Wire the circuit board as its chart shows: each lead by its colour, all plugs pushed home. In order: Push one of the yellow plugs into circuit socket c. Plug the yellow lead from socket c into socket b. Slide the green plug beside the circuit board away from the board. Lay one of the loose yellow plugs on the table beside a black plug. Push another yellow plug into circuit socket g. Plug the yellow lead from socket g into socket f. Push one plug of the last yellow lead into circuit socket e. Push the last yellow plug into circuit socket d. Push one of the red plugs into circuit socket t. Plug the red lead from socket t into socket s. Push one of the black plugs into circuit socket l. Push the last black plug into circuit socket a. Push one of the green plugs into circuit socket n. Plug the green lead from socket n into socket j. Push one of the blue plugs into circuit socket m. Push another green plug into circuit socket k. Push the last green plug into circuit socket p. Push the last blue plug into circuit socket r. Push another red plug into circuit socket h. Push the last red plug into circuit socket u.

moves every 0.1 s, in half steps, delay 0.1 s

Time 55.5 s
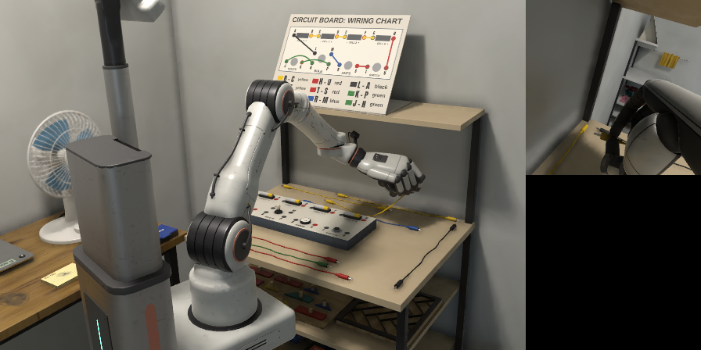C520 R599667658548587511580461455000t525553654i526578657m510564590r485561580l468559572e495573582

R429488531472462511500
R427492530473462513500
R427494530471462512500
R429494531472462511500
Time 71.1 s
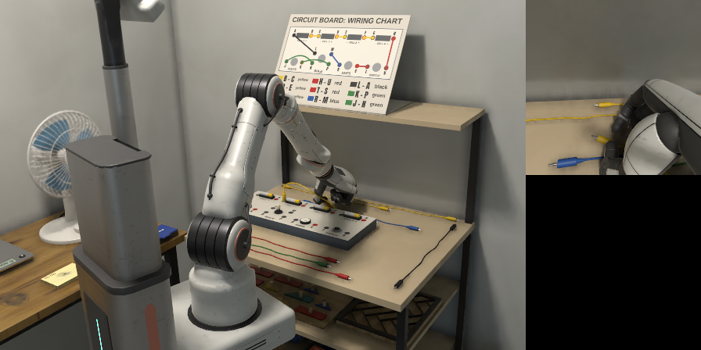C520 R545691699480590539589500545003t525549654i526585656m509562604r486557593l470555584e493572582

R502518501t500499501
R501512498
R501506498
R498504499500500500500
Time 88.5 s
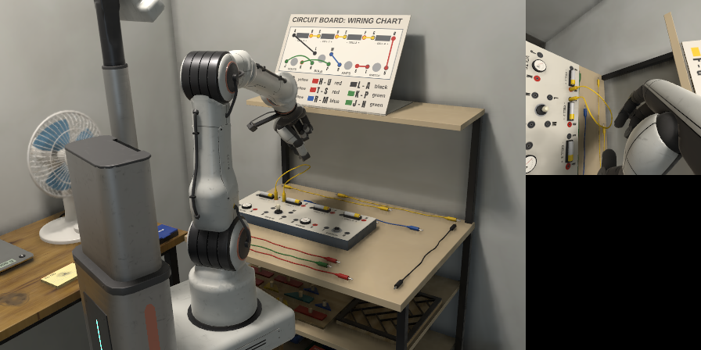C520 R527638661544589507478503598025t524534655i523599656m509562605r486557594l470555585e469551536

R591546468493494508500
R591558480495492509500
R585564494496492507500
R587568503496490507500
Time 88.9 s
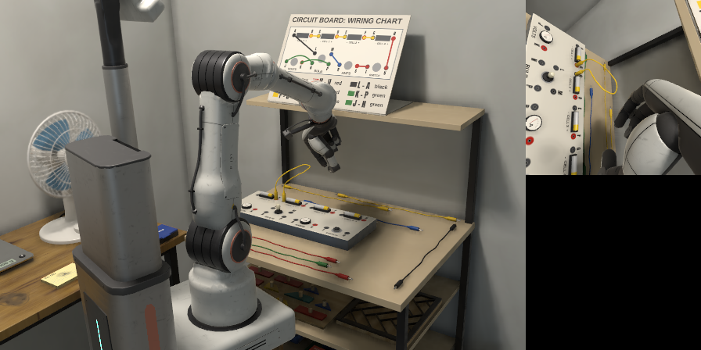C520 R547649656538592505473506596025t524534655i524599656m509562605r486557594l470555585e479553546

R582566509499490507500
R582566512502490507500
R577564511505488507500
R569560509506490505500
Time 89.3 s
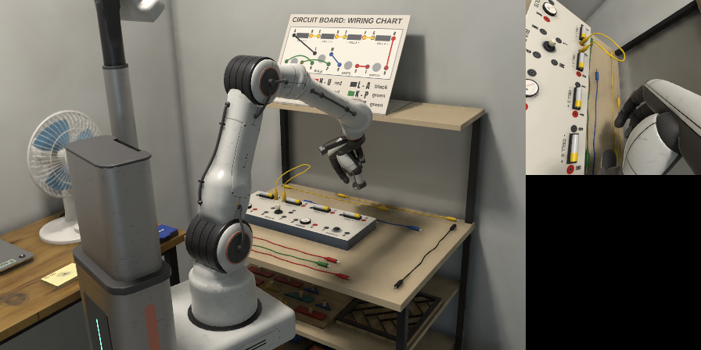C520 R564664658531595507465505593025t524534655i524599656m509562605r486557594l470555585e495560559

R554550507507492504500
R540538505506494502500
R527524502504496501500
R513512500
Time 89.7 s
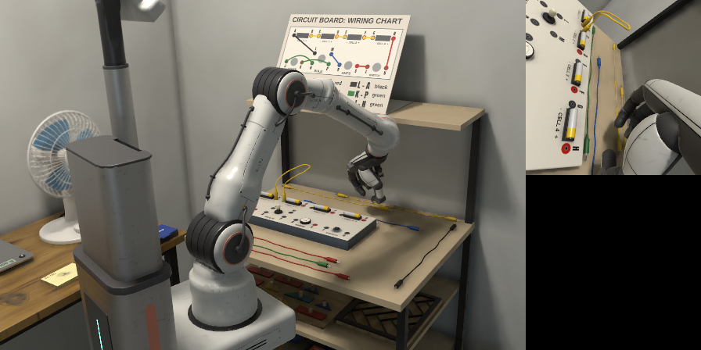C520 R575674660527595512459500591025t524534655i524599656m509562605r486557594l470555585e506567564

hold
R497498497501500498500
hold
hold
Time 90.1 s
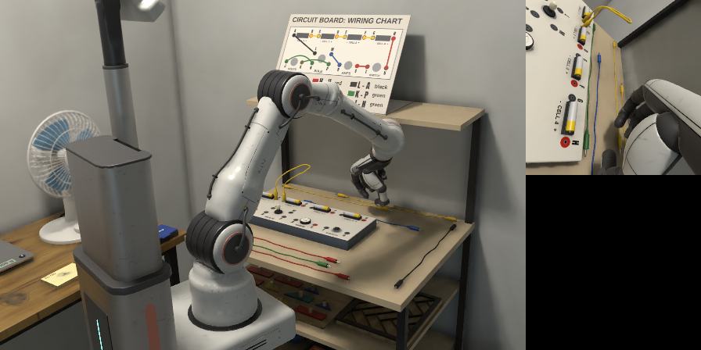C520 R576675660527595513458499591025t524534655i524599656m509562605r486557594l470555585e506567564

hold
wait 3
R499518502502486494500
R500536506508474488500
R500546506509470487500
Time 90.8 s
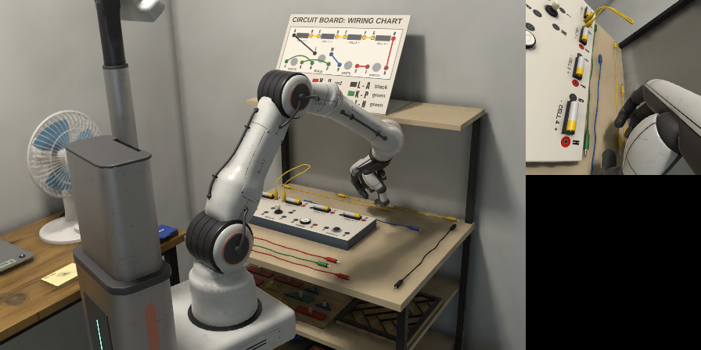C520 R576678661529594517452499588025t524534655i524599656m509562605r486557594l470555585e508569565

R500536503508474488500
R500522500505486494500
hold
hold
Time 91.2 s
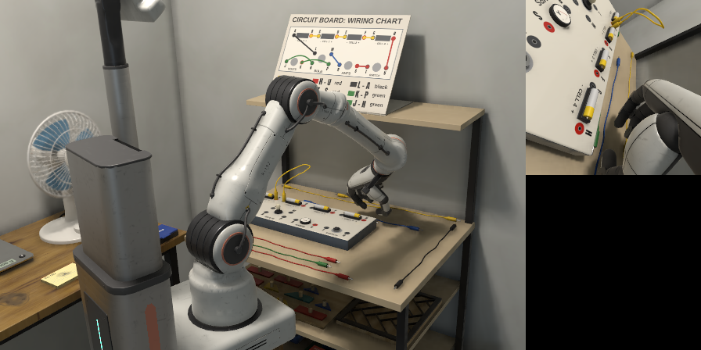C520 R577684663533591525440499580025t524534655i524599656m509562605r486557594l470555585e511571567

hold
R497504497
R494512498
R494520498
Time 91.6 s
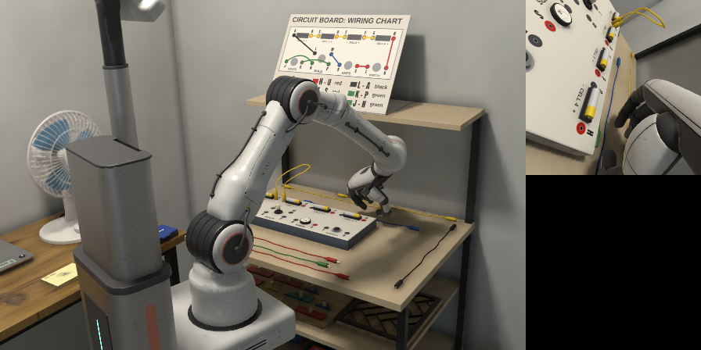C520 R576686662532591525440499580025t524534655i524599656m509562605r486557594l470555585e511572567

R495522496
R497524497
R498524496
R498518499
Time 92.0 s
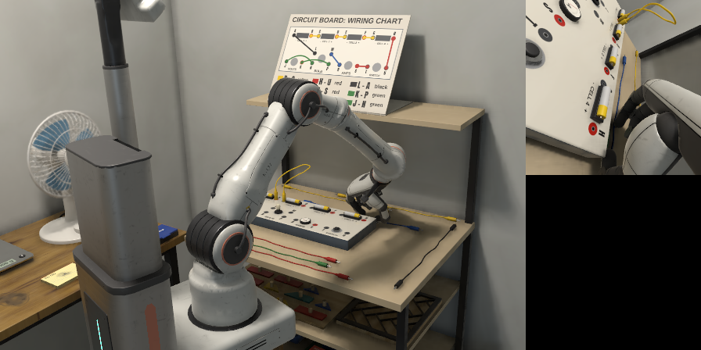C520 R576691662532591525440499580025t524534655i524599656m509562605r486557594l470555585e512573568

R498510499
R498504499500498500500
hold
hold
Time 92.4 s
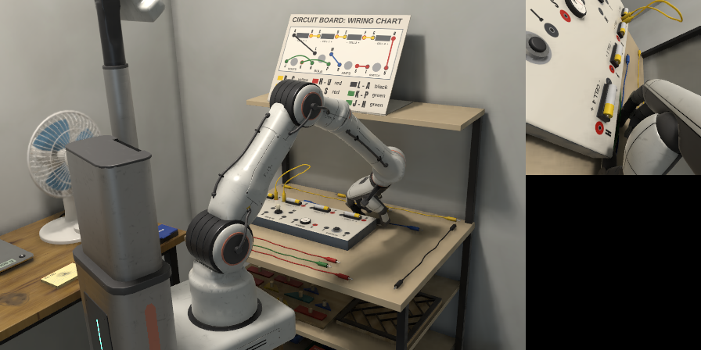C520 R576693662532591525439499579025t523534655i523599656m509562605r486557594l470555585e513574569

hold
Rt501508500i501495500
hold
hold
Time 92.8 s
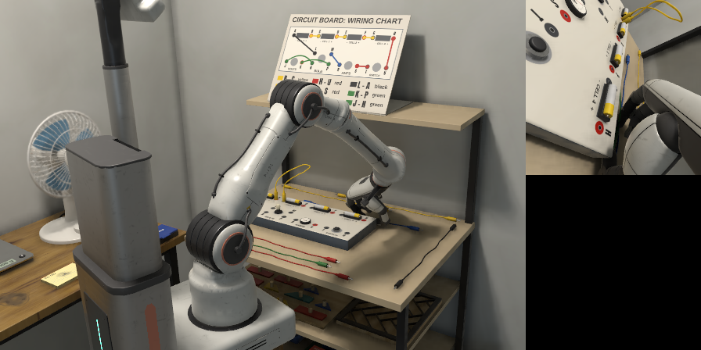C520 R576693662532591525439499579018t524539654i524596656m509562605r486557594l470555585e513574569

Rt500502500i500495500
hold
Ri500496500
Rt500501500i500496500
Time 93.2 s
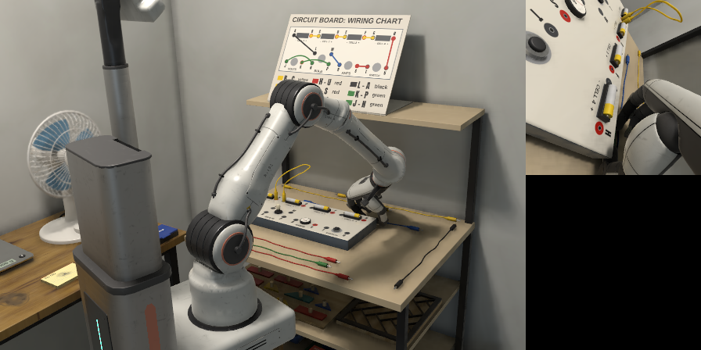C520 R575693662532591526439499579014t524542654i524592656m509562605r486557594l470555585e513574569

Rt500502500i500496500
Rt500503500i500496500
Rt500504500i500496500
Ri500496500
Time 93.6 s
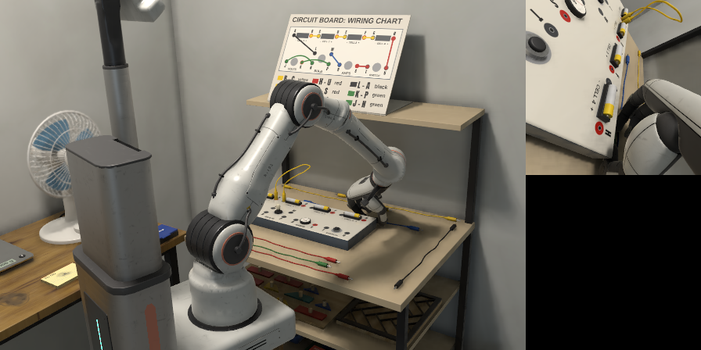C520 R575693662532591526439499579010t524544655i525589656m509562605r486557594l470555585e513574569

Rt501501499i500498499r500500499
Rt501507497i501493497m500500496r500500496l500501497
Rt502512494i502488494l501500496
Rt502513494i502488494m500500495r500500496l501501496
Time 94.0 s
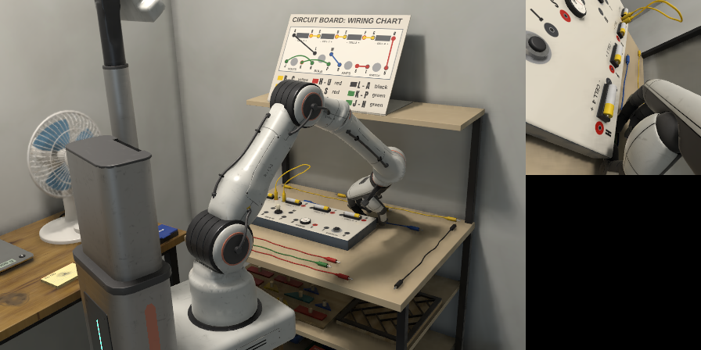C520 R576693662532591525439499579002t524549653i526583654m509562602r486557591l470556582e513574569

Rt502511496i502490496m500500495r500500496l501501496
Ri501492498r500500496
Rt501510496i501492499m500500496r500500496l500501497
Rt501512495i501491498m500500496r499501496l500501497
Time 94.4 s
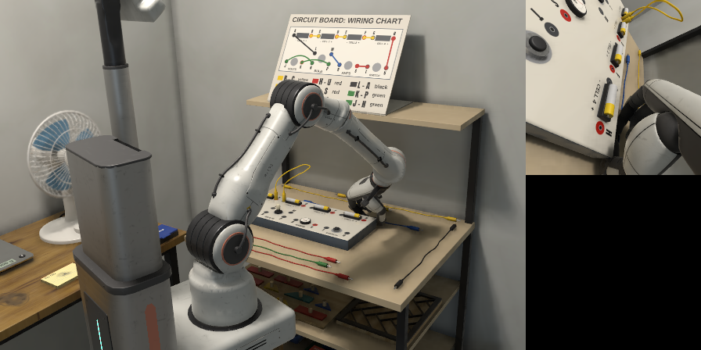C520 R576693662532591525439499579000t525551653i526580653m509562597r487557586l470557578e513574569

Rt501513494i501490497m500500496r499501496l500501497
Rt502514494i502490497m500500496r500501496l500501497
Ri502490496m500501496r500501497l500501497
hold
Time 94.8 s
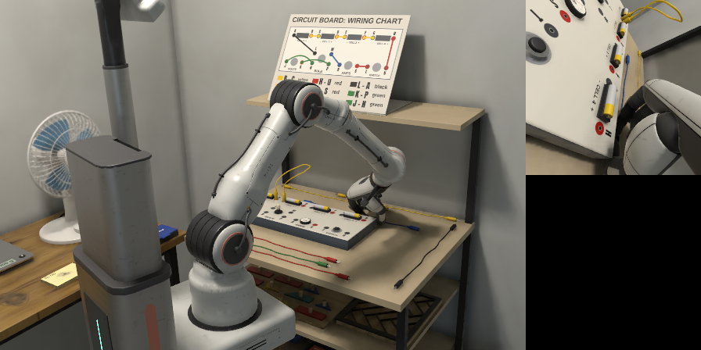C520 R575693662532591525439499579000t524551654i527579654m509562591r486558581l469559574e513574569

Rt502514493m500502498r499502498
hold
hold
Ri501490496r500502499
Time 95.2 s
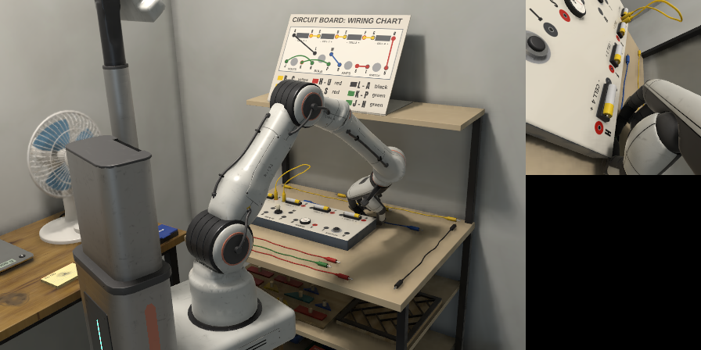C520 R576693662532591525439499579000t524552654i527579654m509564589r486559580l469559573e513574569

Rt502514493i502488496
hold
hold
hold
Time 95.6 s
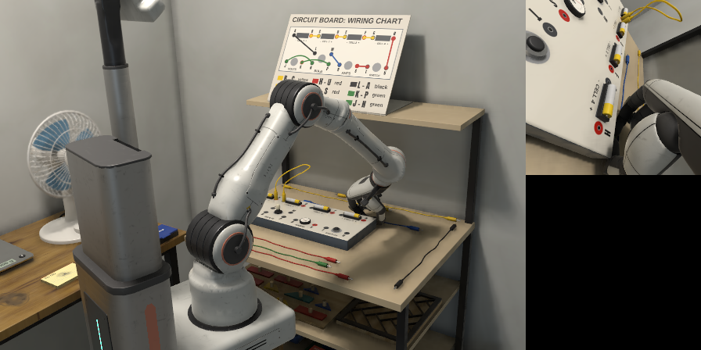C520 R575693662532591525439499579000t524552654i527579655m509564589r486561579l469559572e513574569

hold
hold
hold
hold
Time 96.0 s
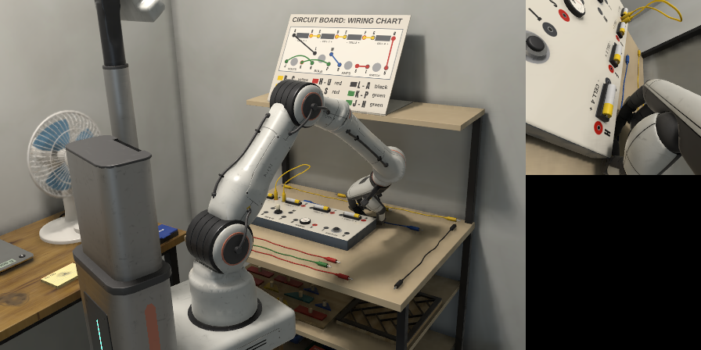C520 R576693662532591525439499579000t524552654i527578655m509564589r486561579l469559572e513574569

hold
hold
hold
hold
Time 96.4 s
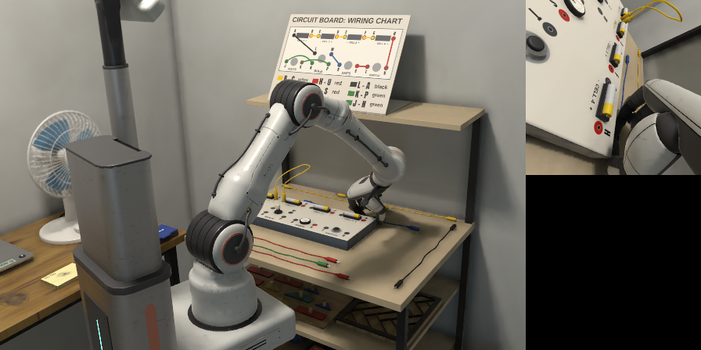C520 R576693662532591525439499579000t524552654i527578655m509564589r486561579l469559572e513574569

hold
hold
hold
hold
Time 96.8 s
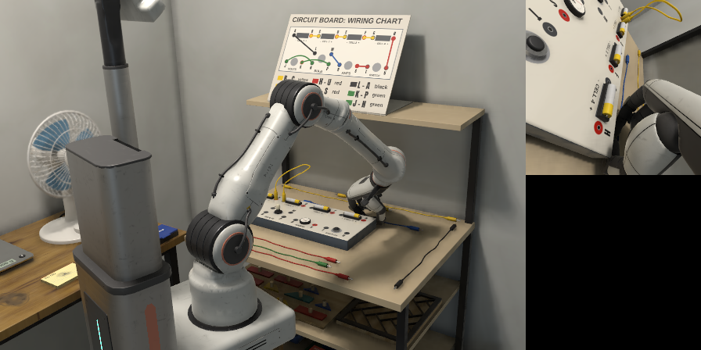C520 R576693662532591525439499579000t524552654i527578655m509564589r486561579l469559572e513574569

hold
Rt503515492i501489495
hold
hold
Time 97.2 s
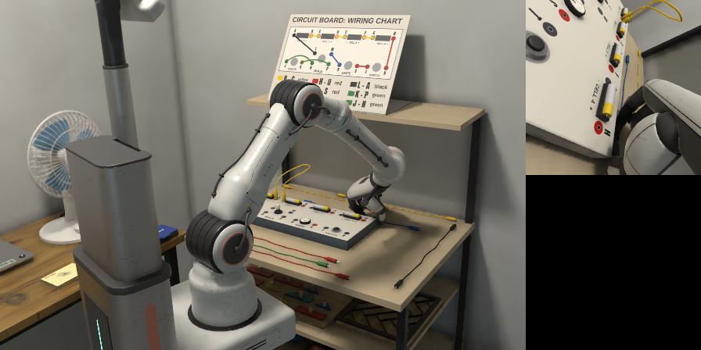C520 R576693662532591525439499579000t524552654i526579655m509564589r486561579l469559572e513574569

hold
hold
hold
hold
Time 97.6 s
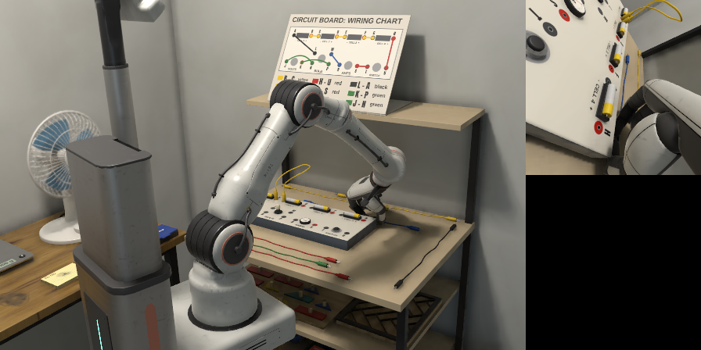C520 R576693662532591525439499579000t524552654i526578655m509564589r486561579l469559572e513574569

hold
hold
hold
hold
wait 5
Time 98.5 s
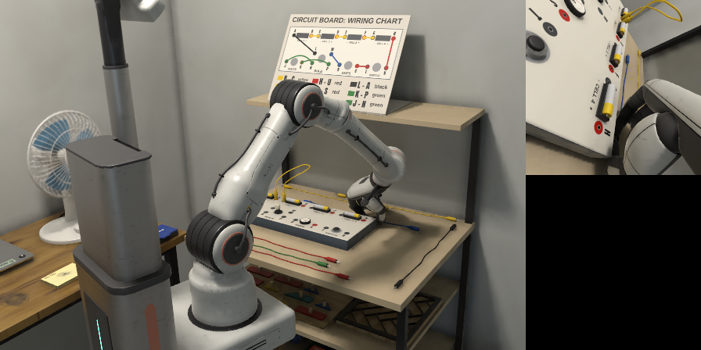C520 R576693662532591525439499579000t524552654i526578655m509564589r486561579l469559572e513574569

hold
hold
hold
hold
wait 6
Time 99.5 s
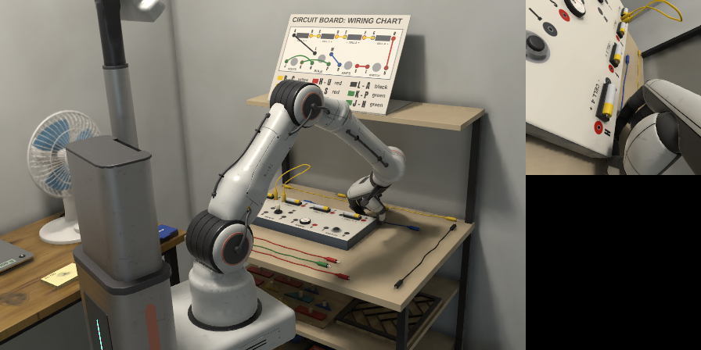C520 R576693662532591525439499579000t524552654i526578655m509564589r486561579l469559572e513574569

hold
hold
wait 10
Rt504515492i502490496
hold
